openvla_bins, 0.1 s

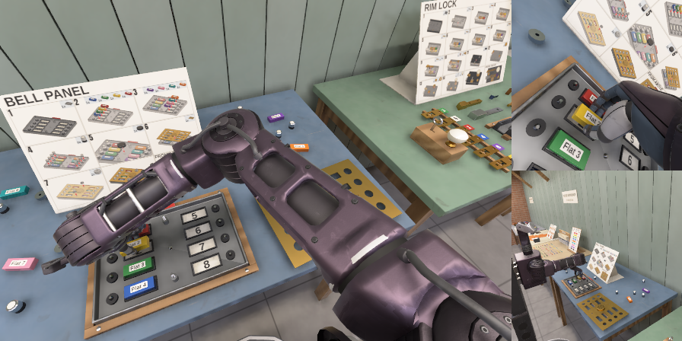R -279 165 545, 9 70 71, -35 -64 68, 19, tips 13 22 104, 20 54 105, 5 54 105, -8 36 47, -18 35 43. Base. Camera 562, 0 -65 -76

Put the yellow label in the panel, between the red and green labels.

128 128 128 128 128 128 14 128 128 128 128 128 128 128 128 128 128 128 128 128 128 128 128 128 128
